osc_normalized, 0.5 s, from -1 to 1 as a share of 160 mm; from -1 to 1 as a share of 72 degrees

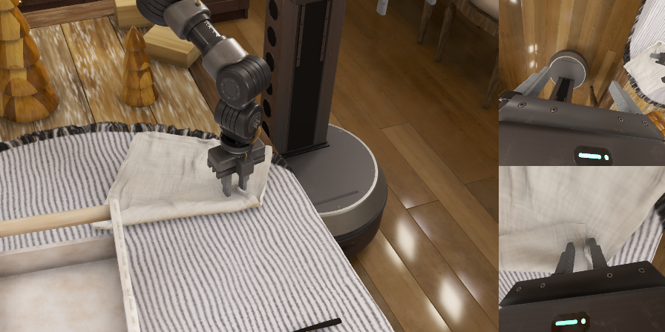R 501 -485 16, -6 1 -100, -13 99 1, 28. L 448 -89 352, 0 0 -100, 0 -100 0, 110. Camera 1446 -900 1037, -66 31 -68, 40 92 3

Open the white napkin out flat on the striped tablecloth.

[-0.009, 0.048, 0.005, 0.000, 0.000, 0.000, 0.99, 0.000, 0.000, 0.000, 0.000, 0.000, 0.000, -1.00]
